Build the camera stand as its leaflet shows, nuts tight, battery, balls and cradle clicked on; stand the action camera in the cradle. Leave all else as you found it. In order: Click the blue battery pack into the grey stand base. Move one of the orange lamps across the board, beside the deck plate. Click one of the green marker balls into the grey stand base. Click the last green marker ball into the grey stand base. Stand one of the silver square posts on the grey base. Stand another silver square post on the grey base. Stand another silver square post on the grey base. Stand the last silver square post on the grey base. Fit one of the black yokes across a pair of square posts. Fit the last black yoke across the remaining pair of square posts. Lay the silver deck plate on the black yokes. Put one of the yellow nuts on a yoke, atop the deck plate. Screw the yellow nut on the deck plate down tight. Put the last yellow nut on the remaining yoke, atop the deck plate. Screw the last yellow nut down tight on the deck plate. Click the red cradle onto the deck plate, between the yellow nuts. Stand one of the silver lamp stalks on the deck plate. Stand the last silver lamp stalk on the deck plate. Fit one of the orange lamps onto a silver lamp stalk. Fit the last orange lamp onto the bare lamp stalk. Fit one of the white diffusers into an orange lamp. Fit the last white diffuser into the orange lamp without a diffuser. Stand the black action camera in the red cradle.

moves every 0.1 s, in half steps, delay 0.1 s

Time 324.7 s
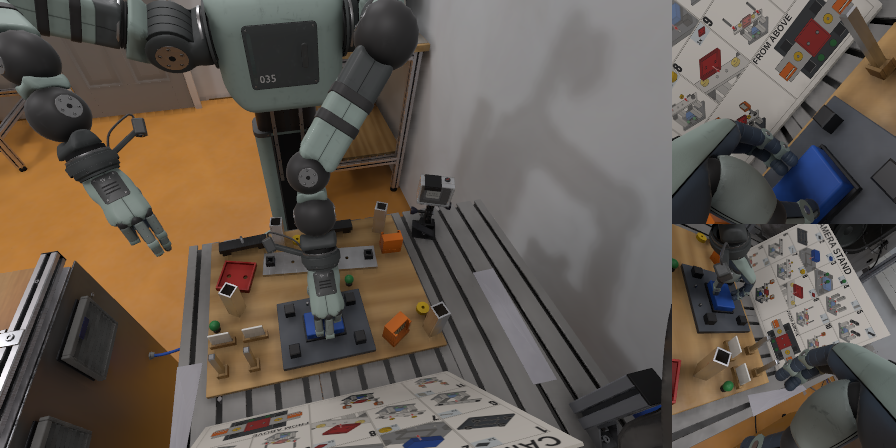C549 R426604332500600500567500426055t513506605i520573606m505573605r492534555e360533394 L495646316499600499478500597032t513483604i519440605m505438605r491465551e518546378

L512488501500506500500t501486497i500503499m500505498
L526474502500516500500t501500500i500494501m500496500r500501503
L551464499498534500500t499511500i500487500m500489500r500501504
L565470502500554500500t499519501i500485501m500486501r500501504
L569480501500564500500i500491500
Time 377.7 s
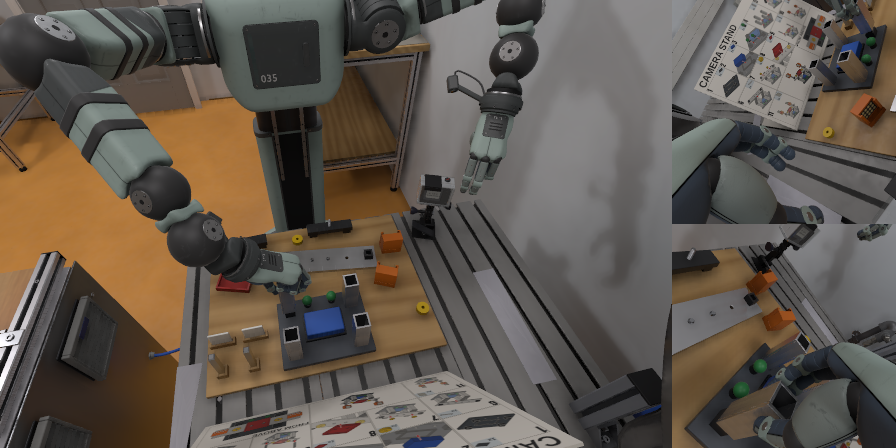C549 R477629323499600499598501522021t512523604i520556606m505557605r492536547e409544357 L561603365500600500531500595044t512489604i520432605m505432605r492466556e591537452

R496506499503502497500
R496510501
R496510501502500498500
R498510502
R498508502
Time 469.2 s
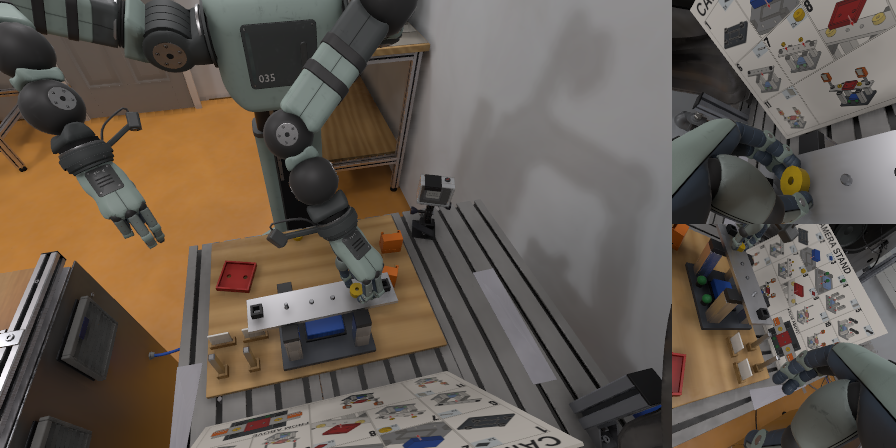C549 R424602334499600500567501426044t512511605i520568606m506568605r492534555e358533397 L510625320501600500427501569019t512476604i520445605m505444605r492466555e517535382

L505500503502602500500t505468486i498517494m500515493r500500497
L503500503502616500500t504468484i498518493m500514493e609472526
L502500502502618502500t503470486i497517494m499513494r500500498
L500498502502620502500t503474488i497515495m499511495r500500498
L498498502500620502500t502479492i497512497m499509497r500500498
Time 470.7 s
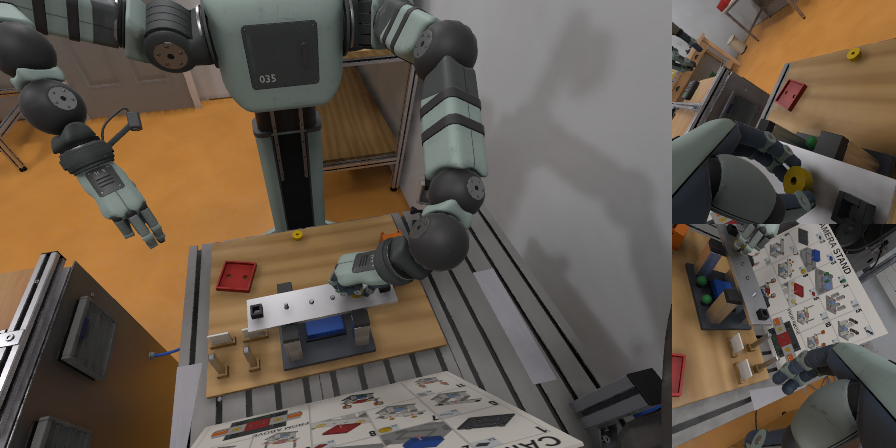C549 R424602335499600500567500426044t512511605i520568606m506568605r492534555e358533397 L510625320500600500597500476020t513477605i520444606m505446604r492466549e541552379

L501500504500442500500t500501500i500499500m500498501
L501500504500402500500t500503500i500496500m500496500
L503500505500386500500t500503500e542422542
L503500507498382500500t500503500i500498500
L501500504498382498500t500501500r500500501
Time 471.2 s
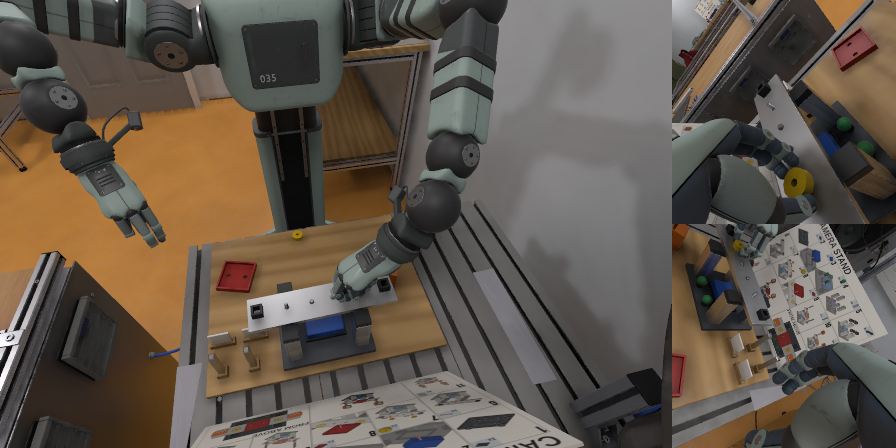C549 R424602335499600500567501426044t512511605i520568606m506568605r492534555e358533397 L510625321500600500575500566027t513481604i520441605m505441605r492466549e549534387

L502500500498384498500r500500503
L500500500498384500500r500500504
L500500500498382500500r500500504e434488484
L500498500498382498500m500499500r500500503
L500498500498382498500t500498500i500502500m500501500r500500502
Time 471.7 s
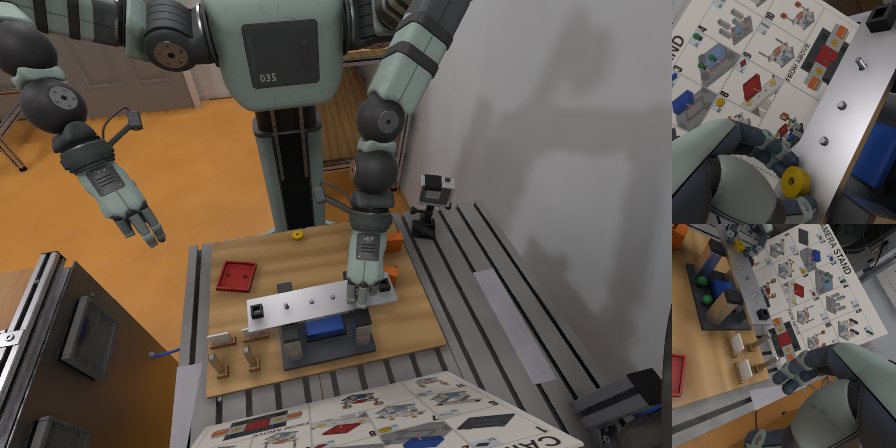C549 R424602335499600500567501426044t512511605i520568606m506568605r492534555e358533397 L510625320500600501486499599027t513481604i520441605m505441605r492466554e535528386

L498498500498382500500t500495500i500505500m500504500
L497500503498392500500
L499500506498434500500m500504500
L499500504t501491498i499504499m500502499
Lt502477492i498511496m500509496r500500498
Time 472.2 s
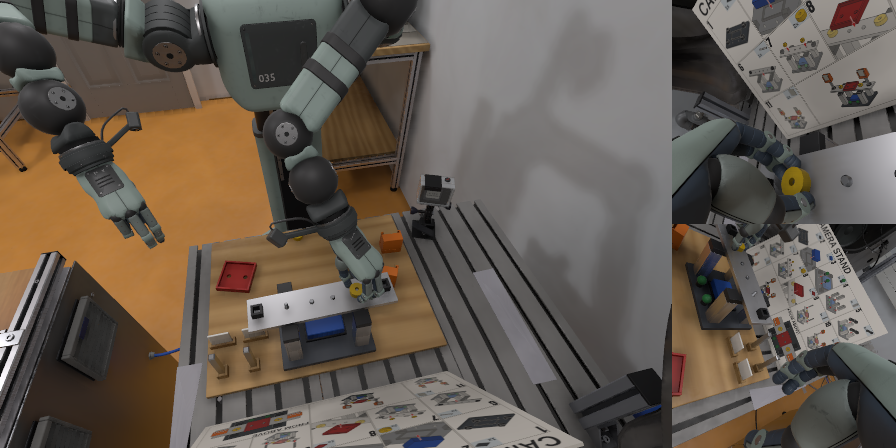C549 R424602334499600500567501426044t512511605i520568606m506568605r492534555e358533397 L510625320500600499424501565019t513476604i520445605m505444605r492466555e516535382

Lt504467483i498516493m499515492
Lt503474489i498513495m500512495r500500497
Lt501481493i499511497m500510497
L502498502502510500500t501483494r500500498
L503500503502554500500t501484495i499510498m500509497r500500498
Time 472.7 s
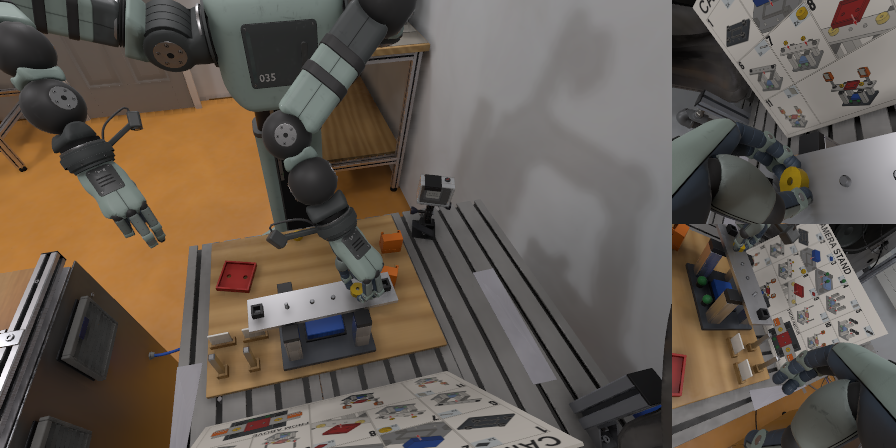C549 R424602335499600500567501426044t512511605i520568606m506568605r492534555e358533397 L510625320501600500426500567015t513474604i520447605m505445605r492466552e517535382

L505502503502598500500t500487496i499507498m500507498r500500498
L505502505502616502500t500490497i499505499m500505499r500500498
L505502505502620502500t500491498i499504499m500503499r500500498
L503502503502620502500t499493498i499503499r500499498e604508522
L502502502502620502500t499495499i499502499m500502499
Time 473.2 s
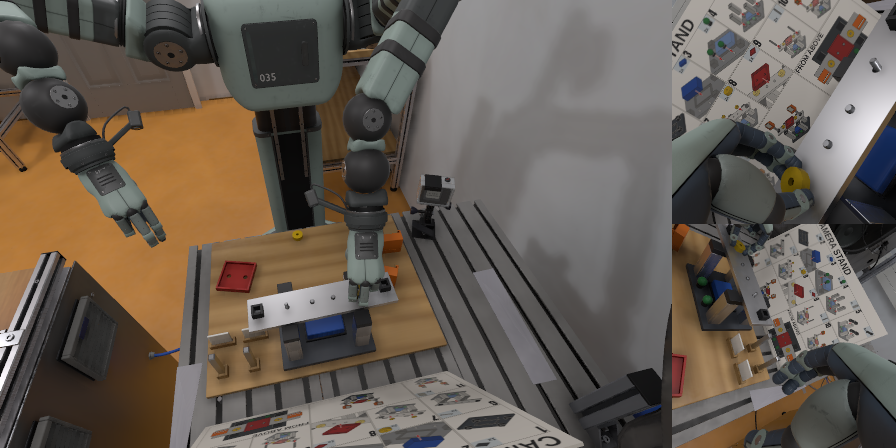C549 R424602335499600500567500426044t512511605i520568606m506568605r492534555e358533397 L510625321500600501518499598017t513475604i520446605m505445605r492466549e543528388

L502500502500620502500t499497499m500501500
L502500502500620502500t499496499r500499500
L502498502500620502500t499492498i500503499m500503499
L502498502500620502500t500488497i500505499m500505498
L500496500502618502500t500486496i499506499m500506498r500499499
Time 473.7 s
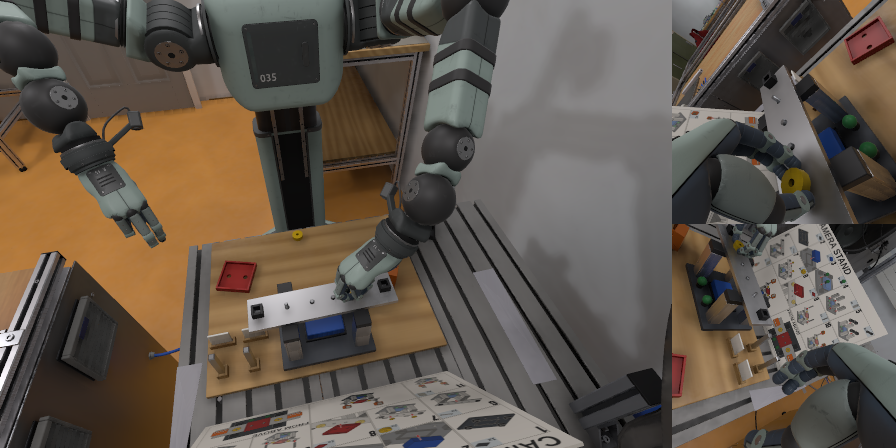C549 R424602335499600500567501426044t512511605i520568606m506568605r492534555e358533397 L510625321501600500596499527017t513475604i520446605m505445605r492465548e547540384

L500496502502608502500t500490497i499504499m500504498
L501496504500564502500t500497499i500501499m500501499r500500499
Lt500501500i500499500m500499500r500501501
L499498504500500500500t500502500
L501498504500488500500i500499500m500499500
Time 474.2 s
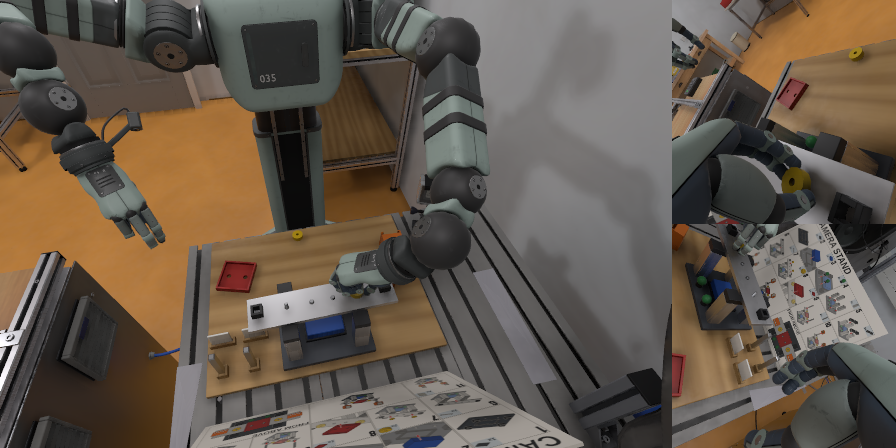C549 R424602335499600500567500426044t512511605i520568606m506568605r492534555e358533397 L510625320500600500597500478020t514477604i520445605m506444605r492465548e541552379

L501500504500448500500t499501500i500499500m500499500
L501500504500406498500t499503500i500497500m500497500
L503500505500388498500i500497500e541424539
L503500505498384500500
L502500502498384498500i500498500r500501503
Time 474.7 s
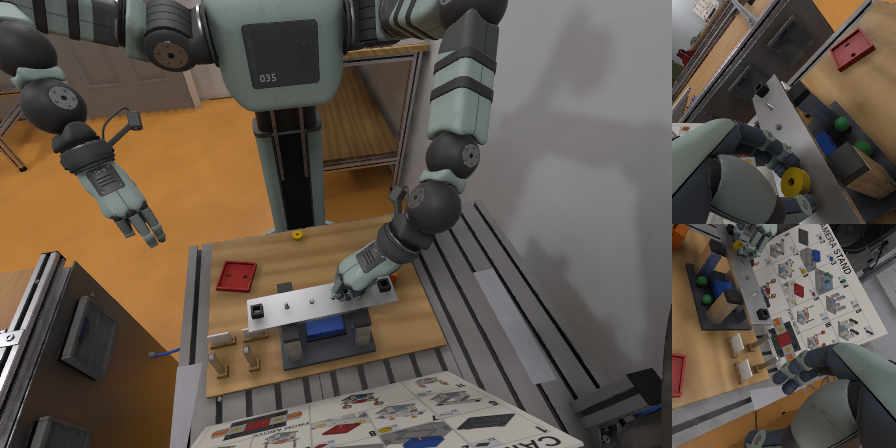C549 R424602335499600500567501426044t512511605i520568606m506568605r492534555e358533397 L510625321500600501583500556026t513480604i520442605m506441605r492465548e549535387

L502500502498384498500t500501500r500501505
L500500500498384498500
L500500500498384498500r500500504
L500500500498384498500
L498498500496384499500t500498500i500502500m500501500r500500502e400520470
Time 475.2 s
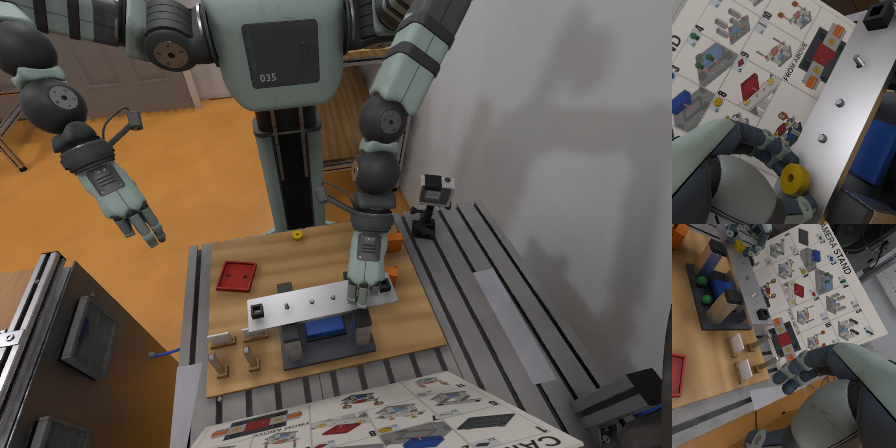C549 R424602335499600500567501426044t512511605i520568606m506568605r492534555e358533397 L511626321500600502488498599027t513481604i520441605m506441605r492466554e536528387

L498498500498382500500t500495500i500505500m500504500
L497500503500390500500
L497500505500432498500t500499500i500501500m499500500
L497500503500486500500t501490498i499504499m500503499r500500499
L503500503500548500500t502479493i498510497m499509497r500500497
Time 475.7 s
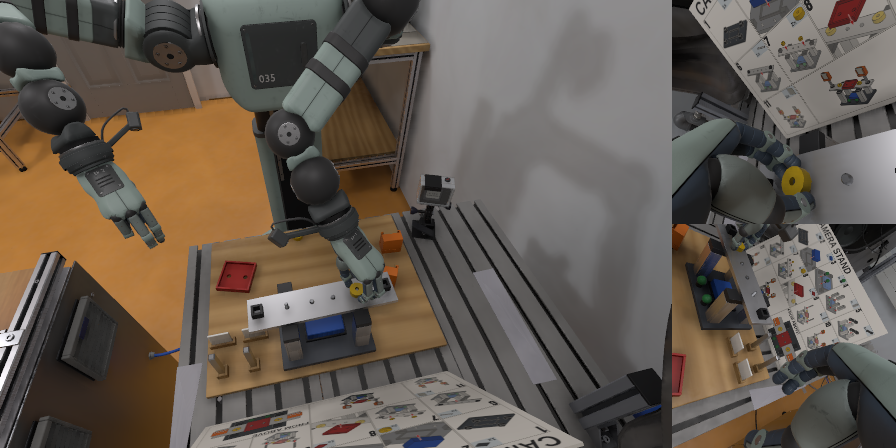C549 R424602334499600500567501426044t512511605i520568606m506568605r492534555e358533397 L510625320500600501426500567020t513476604i520445605m505443605r492466555e518535382

L505500503500596500500t502482494i499509497m500508497
L505500503502616500500t501483493i499509497m500508497
L503500503502618502500t500482493r500500498
L502500502502620502500t500480492i498512496m500511496r500500498
L500498502500620502500t500478491i498513496m499512495r500500498
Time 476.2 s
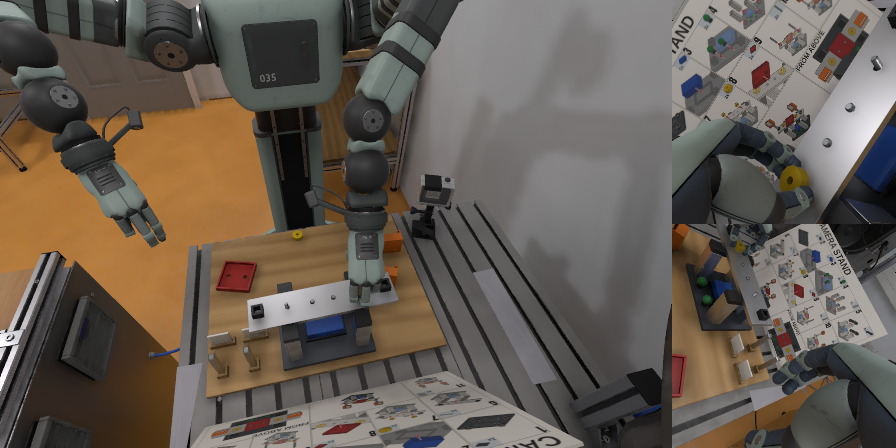C549 R424602335499600500567501426044t512511605i520568606m506568605r492534555e358533397 L510626321500600502517498599015t515473604i520446605m505445604r492466551e542528388

L500498502500620502500r500500498
L502496502500622502500t499480493i499511497m500510497r500500498
L502496500499622504500t498483494i499509497m501508497r500499498
L500494500499620504500t498486496i499507498m501506498r500499498
L500494500500618502500t498490497i499505499m500505498
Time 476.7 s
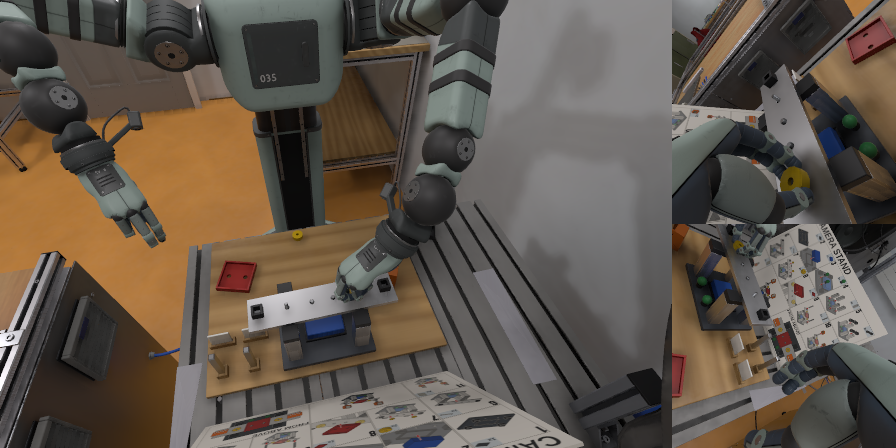C549 R424602335499600500567501426044t512511605i520568606m506568605r492534555e358533397 L510625321500600501596500528016t513474604i520447605m505445605r492465548e547539384

L502496502500610500500t498493498i500503499m500503499
L501496504500570502500t500497499i500501499m500501499
Lt501500500i500500499m500501500r500500501
L501496504500502500500m500500499
L501496504500490500500t500500499i500499500m500499500
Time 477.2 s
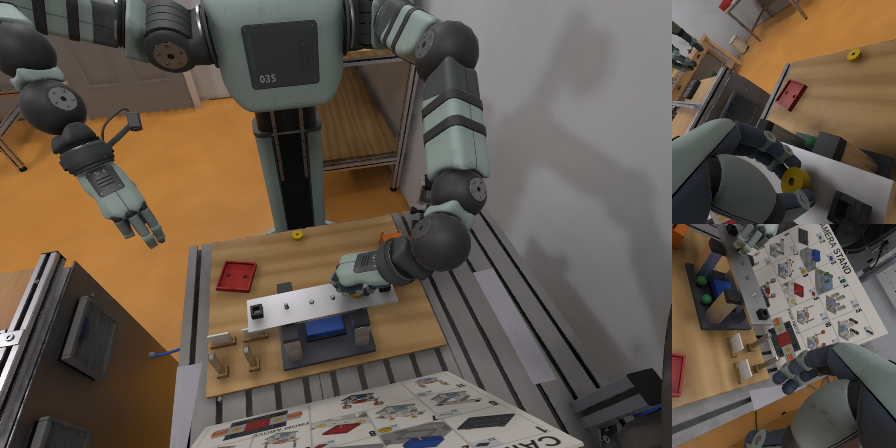C549 R424602335499600500567501426044t512511605i520568606m506568605r492534555e358533397 L511625321500600501597500476019t514476605i520446605m505444605r492465548e541553379

L500498502498452498500t500500499
L502500502498410498500t500502499i500497500m500497500e540422531
L503500505500388500500t499504500i500496500m500496500
L503500507500384500500i500496500m500498500
L501500504498384498500i500498500
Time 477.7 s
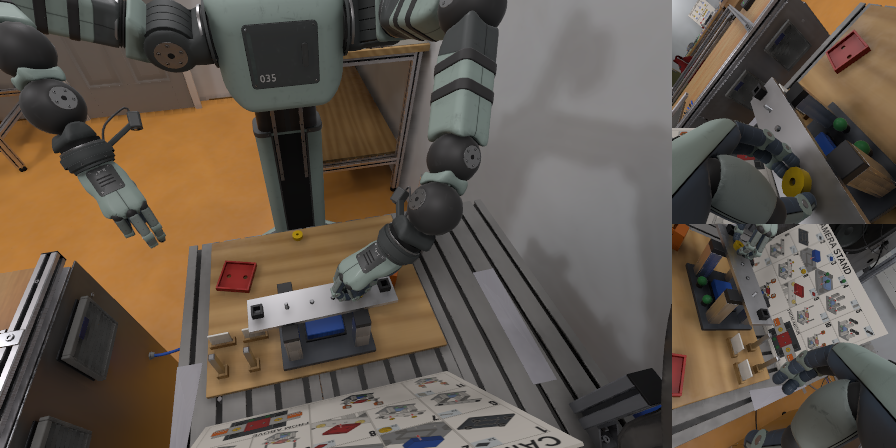C549 R424602335499600500567501426044t512511605i520568606m506568605r492534555e358533397 L510625321500600501585500553026t513480604i520442605m505441605r492465549e549535387

L502500502498384498500r500501503
L500500500498382498500r500501505
L500500500498382498500e437484486
L500500500498384498500m500499500r500500504
L500500500498382500500m500501500r500500503
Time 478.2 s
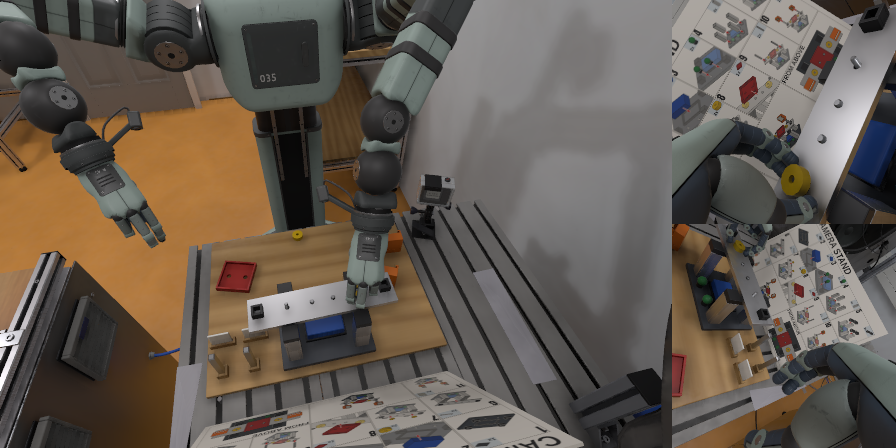C549 R424602335499600500567501426044t512511605i520568606m506568605r492534555e358533397 L511625321500600502490498600027t513481604i520441605m505441605r492466554e537528387

L498498500498382500500t500496500i500503500m500504500
L498498502498386498500
L497500505498424498500i500503500m500504500
Lt500501500m500500501
Lt500493499i499503500m500504499r500500499
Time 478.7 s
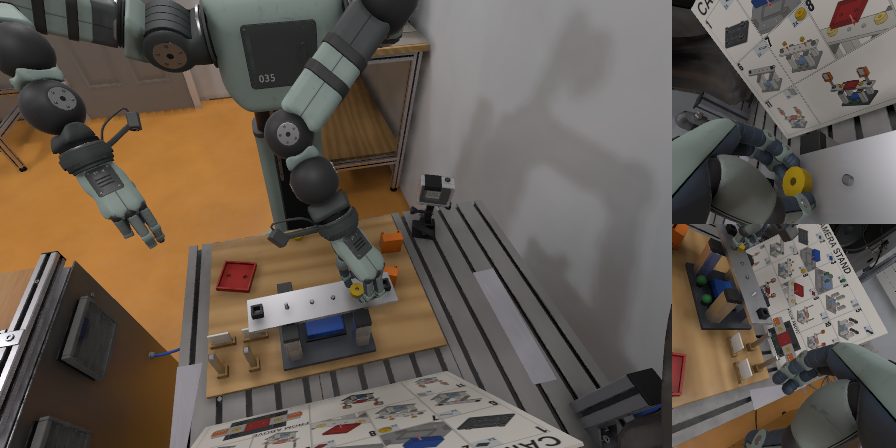C549 R424602334499600500567501426044t512511605i520568606m506568605r492534555e358533397 L510625320500600500424500565021t513478604i520444605m505444605r492466556e516535382

Lt501481494i499508498m499510496r500500497
Lt502476492i498511497m499512495
Lt502476490i498512496m499511495
L500500500500520500500t502480492i498511496m500509496r500500498
L502500498500564502500t502479492i499513496m500511496r500500498
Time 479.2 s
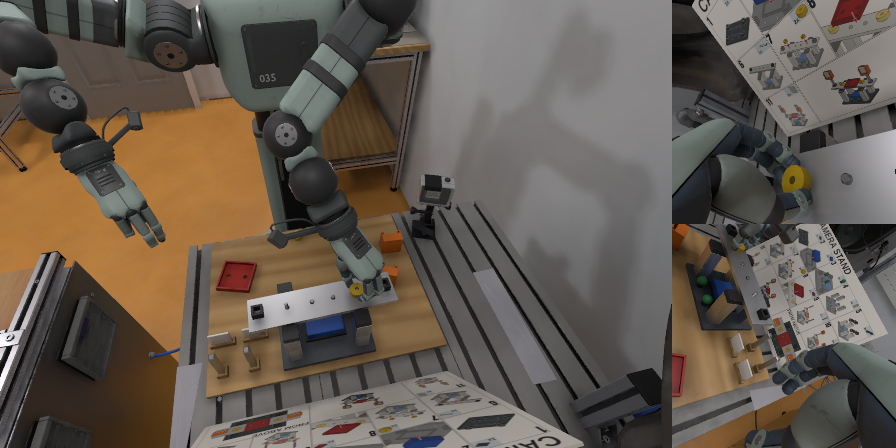C549 R424602335499600500567500426044t512511605i520568606m506568605r492534555e358533397 L510625320501600500433500574015t513474603i519445605m504447604r492466552e517535382

L504502501502600502500t502481493i499512496m500510496r500500498
L503504503502612502500t502480493r500500498
L502502502500612502500t502481493i498509498m500508497r500500498
L500502502500612502500t501483494i498508498m501507497r500500498e594508520
L500502502500612500500t500486495i499507498m501506498r500499498
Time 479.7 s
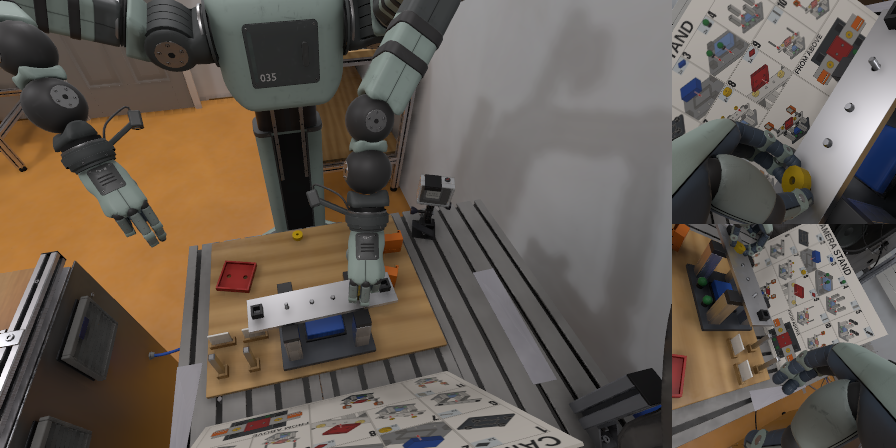C549 R424602335499600500567501426044t512511605i520568606m506568605r492534555e358533397 L510625320500600500528500596016t513474604i520445605m505447604r492466549e542528388

L500500502500612502500t500489497i499506499m501505499
L502500502502614502500t500490498i499505499m500504499r500499499
L502500502502614502500t500491498m500504499r500499499
L500498502500612502500t500492498i499504499m500503499
L500498502500612502500t499495498i500503499m500501499
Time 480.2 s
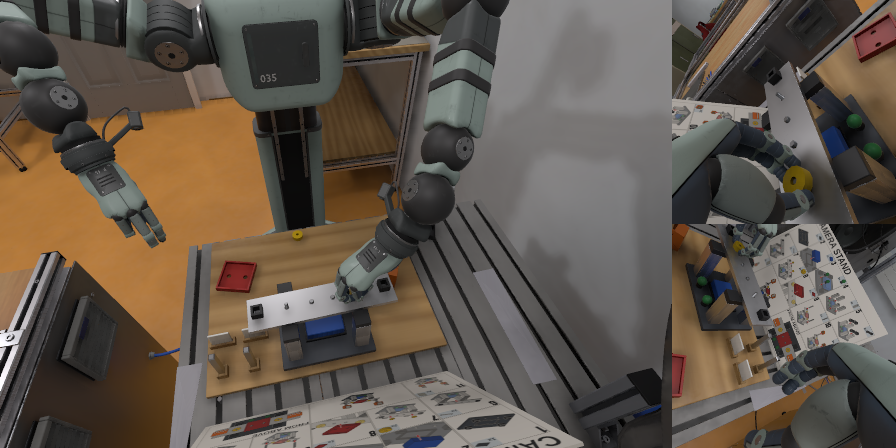C549 R424602335499600500567501426044t512511605i520568606m506568605r492534555e358533397 L510625320500600500595500532017t513475604i519445605m505447605r492464547e547539385

L499498504500590500500t499497499i500502499
L501498504500544500500t500499500i500501500m500501500
L501498504500508500500t500500501i500499500m500500501
L501498504500496500500t500501500m500499500
L501498504500476500500i500499500m500498500
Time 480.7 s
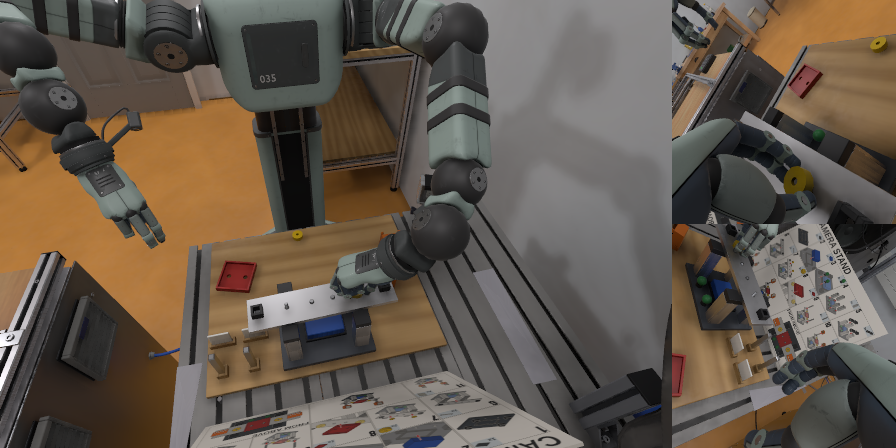C549 R424602335499600500567500426044t512511605i520568606m506568605r492534555e358533397 L510625320500600500600500493020t514477605i520444605m505446606r492464547e543548381

L502500502500438500500t500501499i500498500
L502500502500408500500t500503500i500496500m500496500
L503500505500400500500t500503500i500497500e528446531
L501500504500400500500t500503500
L502500502498400498500t500501500m500498500r500501503
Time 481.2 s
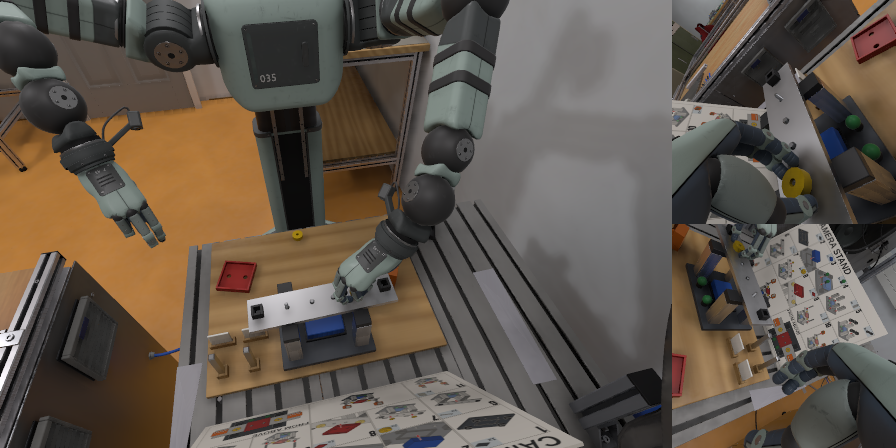C549 R424602335499600500567501426044t512511605i520568606m506568605r492534555e358533397 L510626321499600501575500566027t513481604i520441605m505442605r492464547e549534388

L502500500498398498500m500498500r500502505
L500500500498398498500r500502505
L500500502498400500500r500501504e442492485
L502500502498400500500
L502500500500398500500
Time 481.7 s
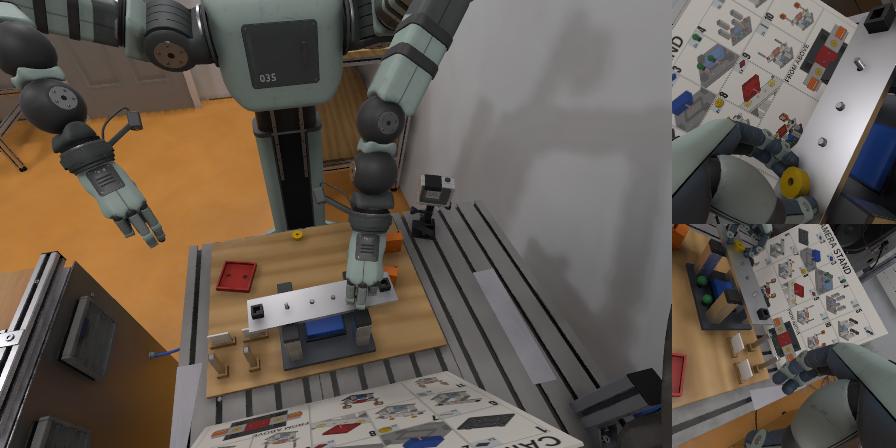C549 R424602335499600500567501426044t512511605i520568606m506568605r492534555e358533397 L510626321500600500489500599028t513481604i520441605m505440605r492466553e537528387

L500498500500396500500
L498498502500396500500t500497500i500503500m500503500r500500502
L498500502500398498500t500495500i500505500m500505500
L497500503500416500500
L497500505500456500500i500501500m500501500
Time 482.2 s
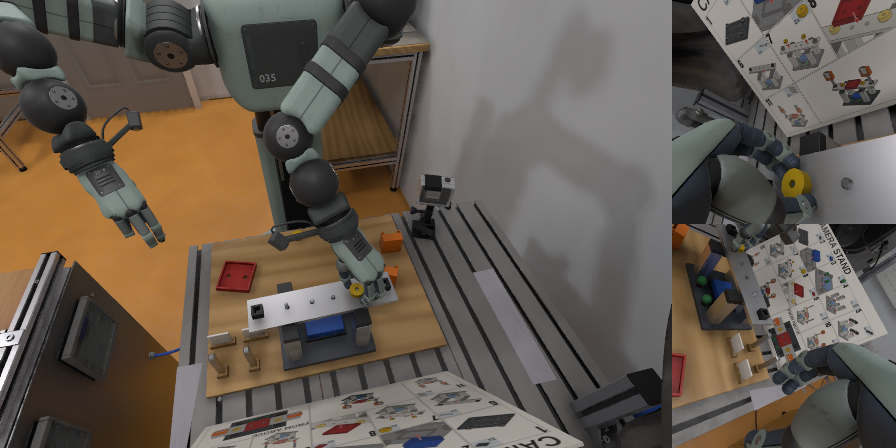C549 R424602335499600500567501426044t512511605i520568606m506568605r492534555e358533397 L510625320500600500415500553021t513478604i520445605m505444605r492466555e513539381

Lt501485496i499507498m500507497r500500499
Lt502475490i498512496m500512495r500500497
Lt502477491
Lt501479492
L502498502500506502500t500482494r500500498
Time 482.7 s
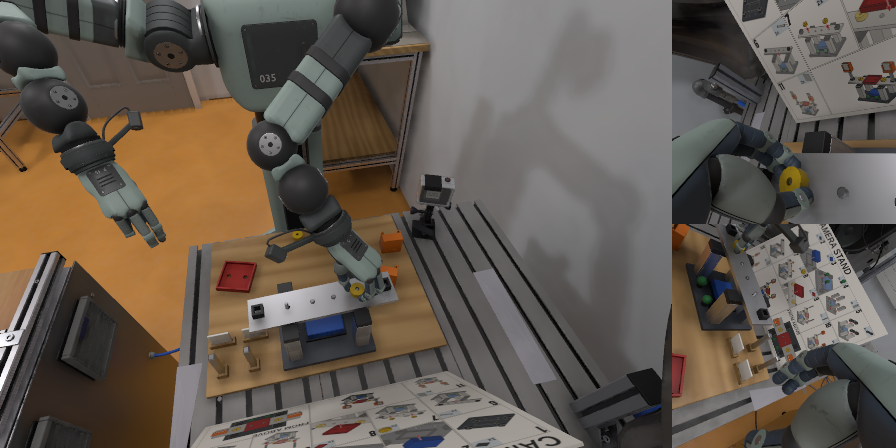C549 R424602335499600500567501426044t512511605i520568606m506568605r492534555e358533397 L510626320500600500412500548015t514474604i519446605m505445605r492466553e511540381

L502498502500522502500i499510497r500500498
L503498505500534500500r500500498
L503498505500538500500t500482493i499509497m499510496r500500498
L503498503500538500500
L503500503500538500500t500478491i498511496m500511495r500500498
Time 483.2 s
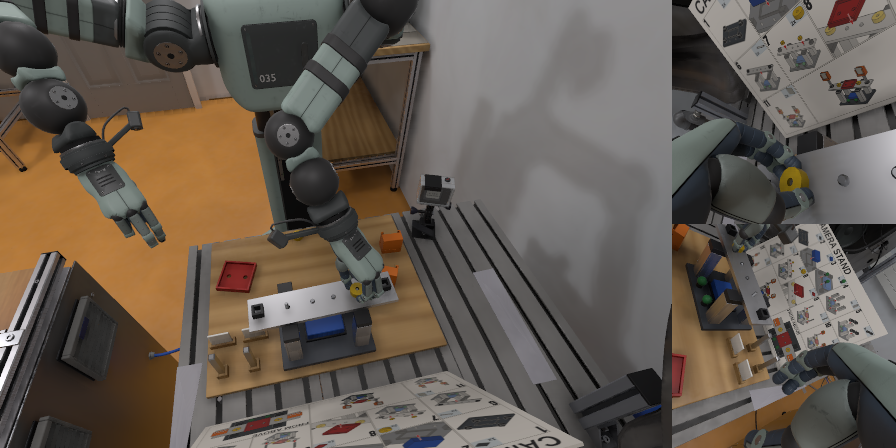C549 R424602335499600500567501426044t512511605i520568606m506568605r492534555e358533397 L510626320500600500430500571015t514474604i520447605m505446605r492466550e518534382

L503498503500538500500t501476490i498512496m500512495r500499498
L505498503500536500500t501475490m500513495e540490505
L505498503500536502500
L503500503500538502500m500512495r500499499
L503500503500538500500
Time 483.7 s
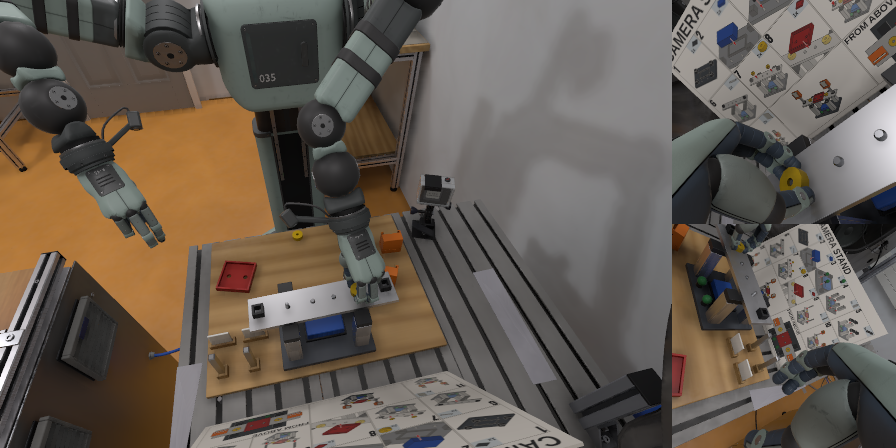C549 R424602335499600500567501426044t512511605i520568606m506568605r492534555e358533397 L510626320500600500459500591015t515474604i519447605m505446605r492465548e529530384

L503500503500538500500t499476490
L503500503500538500500
L504500501500538500500
L504500501500538500500t497476490r500499500
L503500503500538500500
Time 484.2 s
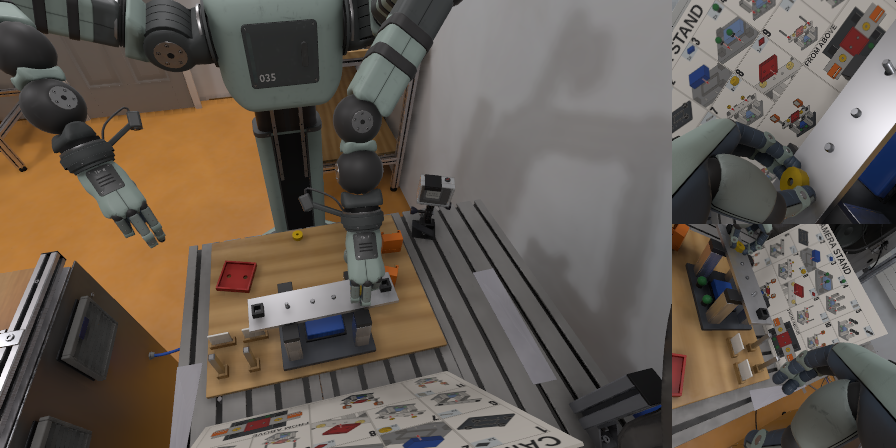C549 R424602335499600500567500426044t512511605i520568606m506568605r492534555e358533397 L510626320500600500493500600015t516474604i519446605m505446605r492464547e537528387

L503500503500538500500
L503500503500538502500
L503500503500538502500
L503500503500538500500t495476489
L503500503500538500500
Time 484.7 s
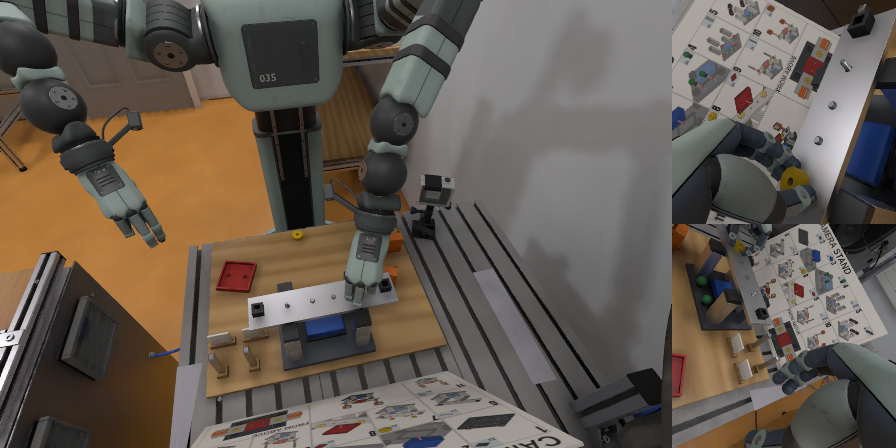C549 R424602335499600500567501426044t512511605i520568606m506568605r492534555e358533397 L510626321500600500528500596015t517474604i519446605m505446605r492464547e545529389

L503500503502538500500
L502498502502538500500
L500498502500538500500
L500498502500538500500
L499498504500538500500t494477490i499514495m500510496
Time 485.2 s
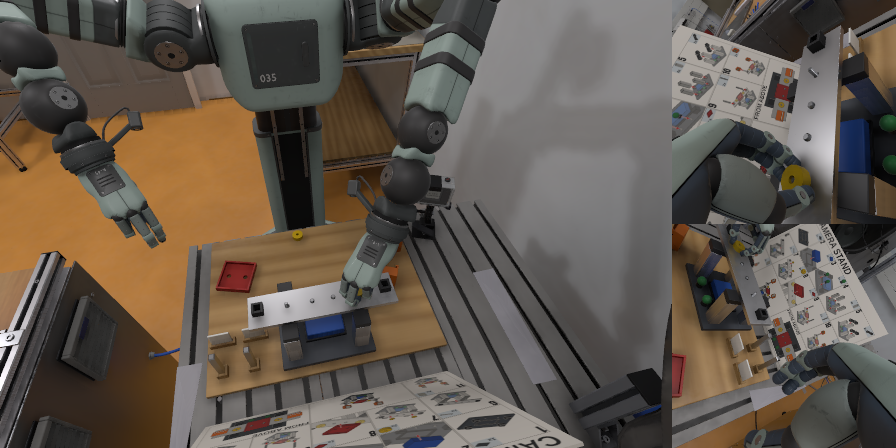C549 R424602335499600500567501426044t512511605i520568606m506568605r492534555e358533397 L511626320500600500559500580015t516473604i519445605m505447604r492464547e549531389

L501498504500534502500
L501498504500524502500
L499498504500516500500
L499498504500514500500
L499498504500514500500
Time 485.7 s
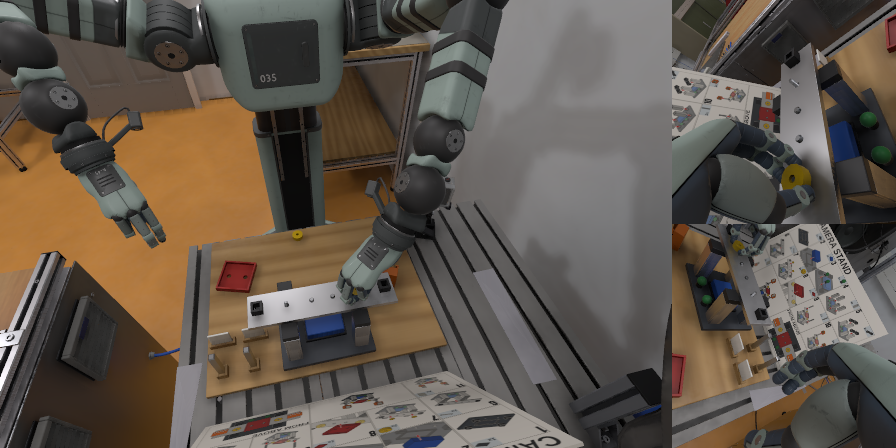C549 R424602335499600500567501426044t512511605i520568606m506568605r492534555e358533397 L511626321500600500575500566014t516473604i521446605m504448604r492464547e550533388

L500498502500514500500t492477490
L500498502500514500500
L501498504500514500500
L501498504500514500500
L499498504500514500500
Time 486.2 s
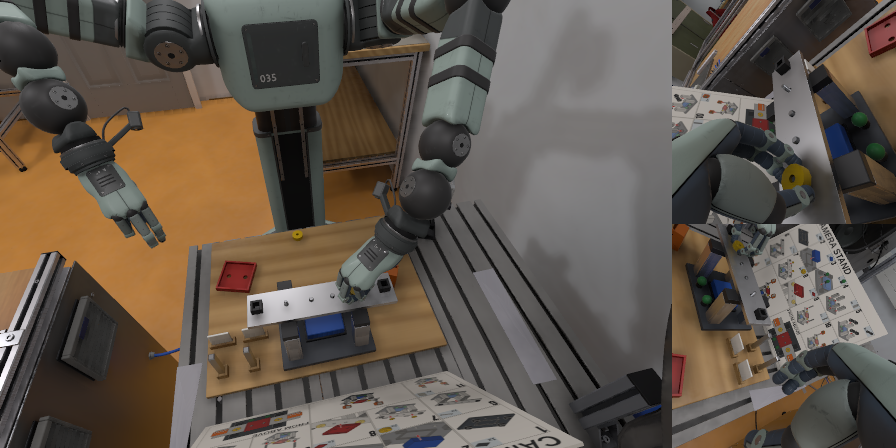C549 R424602335499600500567501426044t512511605i520568606m506568605r492534555e358533397 L511626320500600500582500557014t516473604i521446605m504448604r492464547e549535388

L499498504500514500500
L502498502500498500500
hold
Lt491477489m501508496
hold
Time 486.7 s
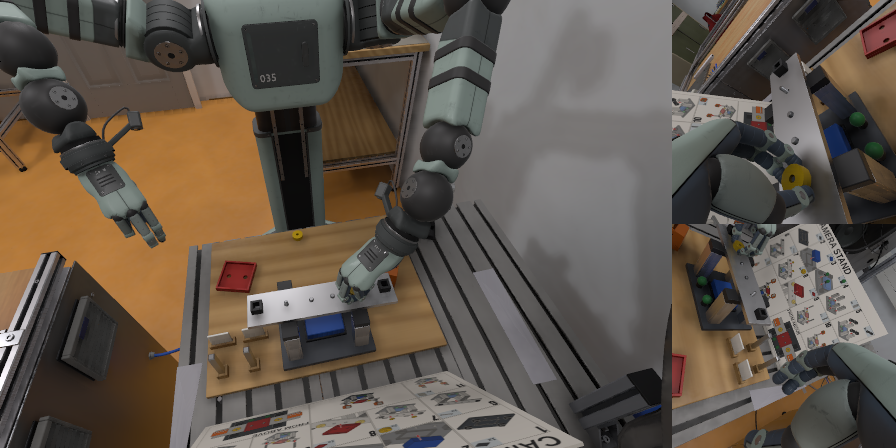C549 R424602335499600500567501426044t512511605i520568606m506568605r492534555e358533397 L511626320500600500583500556014t515473604i521446605m504448604r492464547e549535387

hold
R517508514500496500500t500502500i500498500m500499500 Lt493480492i497512496m500508497
R535520528500490500500t500503500i500496500m500496500 Lt497492498i499505499m500503499
R554536542500482500500t501506499i500497499m500497499 L501498504t501500500i501500500m500500501
R569548552498472500500t500501500m500499500 Li501500500m500499500
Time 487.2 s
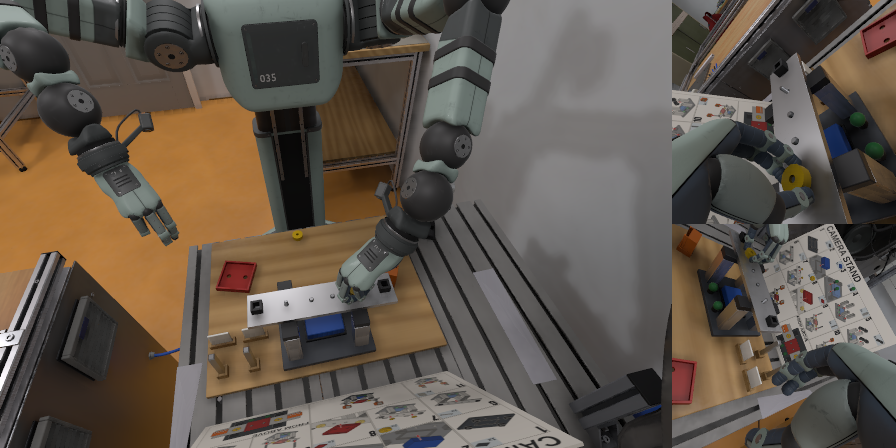C549 R433608341499600500575501434037t513515604i520564605m505565605r492534555e360532393 L511626320500600500583500556017t516475604i522444605m504447605r492464547e549535387

R574556555498462500500t500502500i500498500m500499500 Lt499500500i500499500
R576558555500456500500t500499500i500500501 L501496504t498501500m500498500
R576558557500454498500i500500501 L504476509t498502500i499498500m500497500
R574556557500452498500m500499500 L515454516500498500500t498507500i499494500m501493500r500501502
R574556557500452498500i500500499 L543444538500488500500t498508500i499492499m501491499r500501504
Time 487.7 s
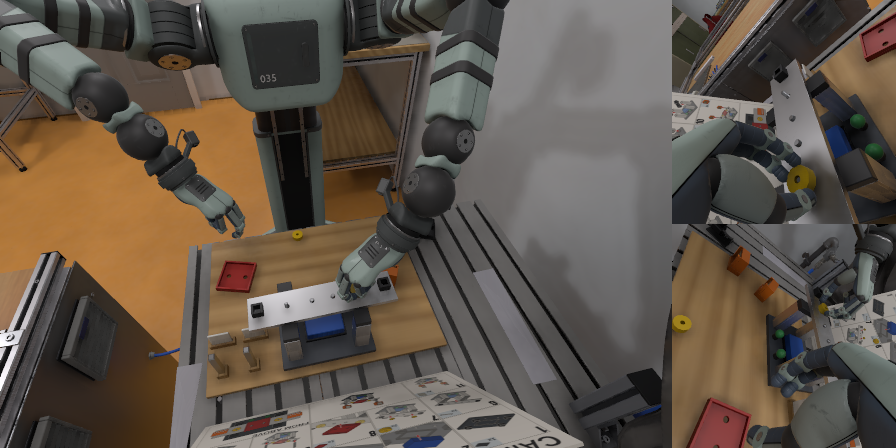C549 R451623354499600500594501466037t513514604i520564606m505565605r492534555e373533377 L512621322500600500583500556023t515478604i521441606m504443605r492464548e550531390

R576556555498454500500 L572448563498476500500t498502500i499500500m501498500r500502505
R576558555498456500500e580540433 L588458574498468500500t499502500i499499500m501498500r500502505
R574558553500460498500 L591468579500464500500t499505500i500497500m500497500r500501504
R565558549500466498500 L591474579502462500500t500508500i500493500m500493500r500500503
R555554540500474500500 L590476577502460498500
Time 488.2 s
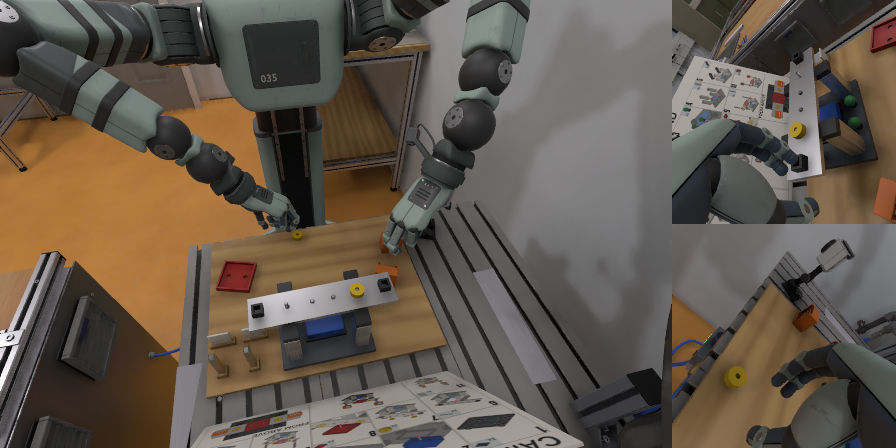C549 R473641369499600499600501508037t513514604i520564605m505564605r492534555e396543360 L537610343499600499559501581040t513487604i520434605m505434605r492466555e565517413

R537544528500484500500 L589476579500462498500t500504500
R517530516 L589476579500464500500
R505516507500498498500 L584476575500468500500
L572478567500476498500
L553484548500484498500
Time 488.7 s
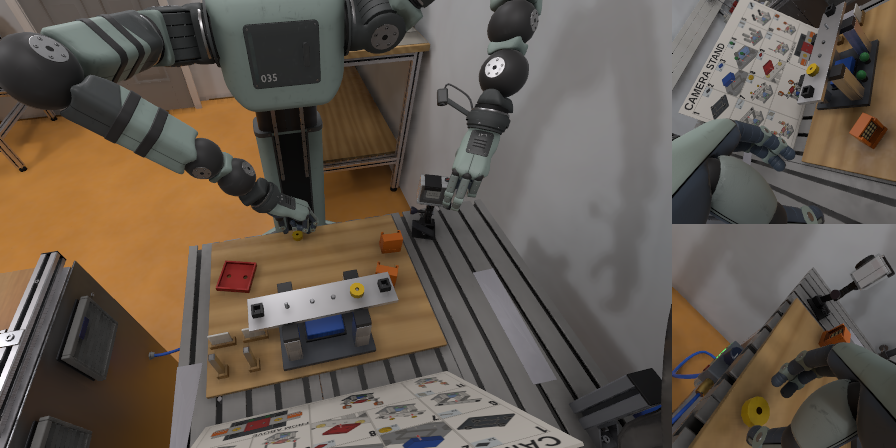C549 R477647372500600499599500513037t513514604i520564605m505564605r492534555e404549356 L557604361499600499535501594044t513489604i520432605m505432605r492466555e575513440

L534490530502492498500
L515494514
hold
hold
hold
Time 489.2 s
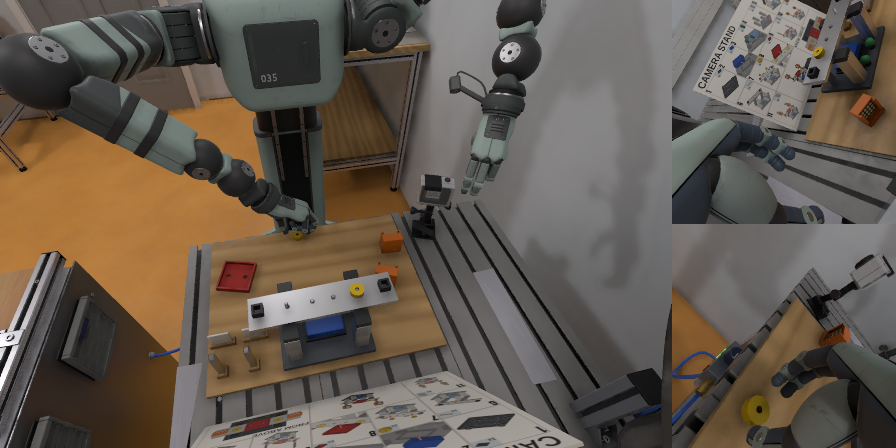C549 R477647372500600500599500513037t513514604i520564605m505564605r492534555e404549356 L562603365500600500532500595044t513489604i520432605m505432605r492466555e575512445

hold
hold
hold
R496500499 L496498501
hold
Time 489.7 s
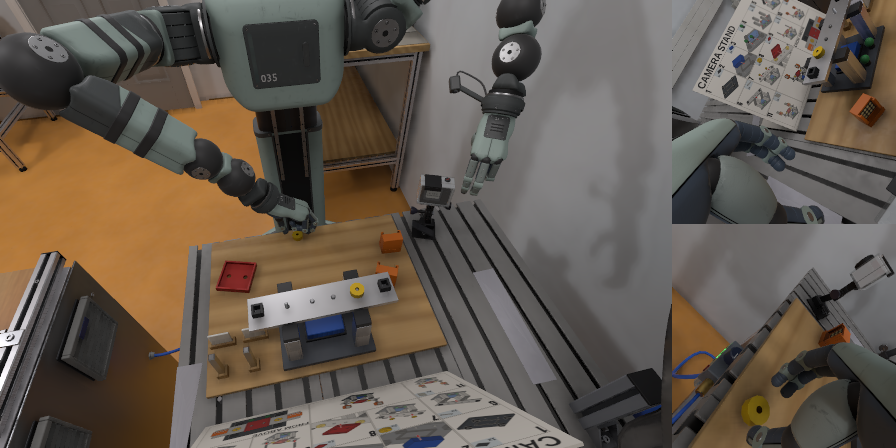C549 R477647372500600499599500513037t513514604i520564605m505564605r492534555e404549356 L561603365500600500532500595044t513489604i520432605m505432605r492466555e575512445

hold
hold
R497510505
R496520507498500500500t500501500i500499500m500499500
R497520505t500505500i500495500m500495500
